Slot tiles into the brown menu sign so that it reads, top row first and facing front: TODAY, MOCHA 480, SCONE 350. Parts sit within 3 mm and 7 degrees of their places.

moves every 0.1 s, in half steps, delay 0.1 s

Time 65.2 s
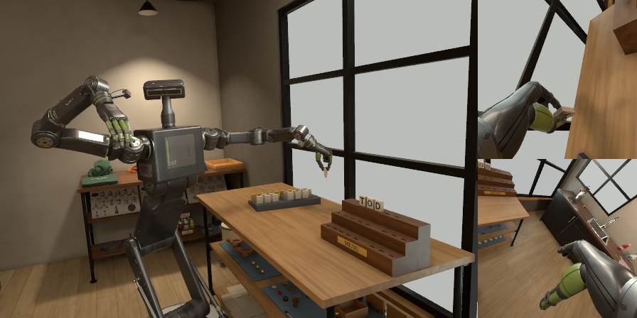C509 R395525538500600500571500430096t515488623i521606624m504606625r487607622l472604602e315515571 L603583680516597519409507542001t517466624i518444625m507455562r489457556l478458551e521544735

B554479481
B557478481
B558478480
B557478480
B555479481
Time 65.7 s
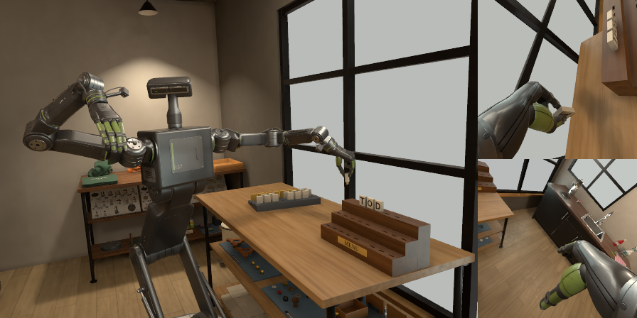C509 R400525509500600500566500425096t515488623i521606624m504606625r487607622l472604602e322515548 L617583636517597518413507548001t517466624i518444625m507455562r489457556l478458551e539543698

B551481483
B546483485
B539485487
B531488489
B523491492
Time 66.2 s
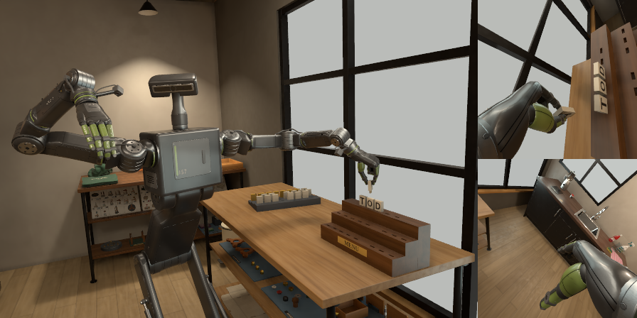C509 R402525483500600501561501421096t515488623i521606624m504606625r487607622l472604602e326515528 L627583596518597518416506554001t517466624i518444625m507455562r489457556l478458551e552543663

B514495495
hold
hold
Lt502485495i500514495
hold
